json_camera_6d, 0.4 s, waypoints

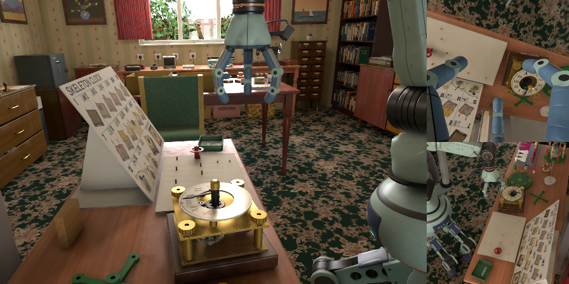R 68 -98 612, 2 94 34, -13 34 -93, 87, tips 0 -57 147, 42 24 146, -42 24 146. Base. Camera 360, -2 -94 -33
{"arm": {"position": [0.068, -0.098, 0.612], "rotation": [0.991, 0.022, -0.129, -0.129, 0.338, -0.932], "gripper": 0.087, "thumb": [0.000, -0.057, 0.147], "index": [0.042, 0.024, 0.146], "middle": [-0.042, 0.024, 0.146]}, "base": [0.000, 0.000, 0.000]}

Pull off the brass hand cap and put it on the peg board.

{"arm": {"position": [0.045, -0.076, 0.557], "rotation": [0.999, -0.015, -0.030, -0.023, 0.325, -0.945], "gripper": 0.050, "thumb": [0.000, -0.040, 0.141], "index": [0.024, 0.014, 0.133], "middle": [-0.024, 0.014, 0.133]}, "base": [0.000, 0.000, 0.000]}
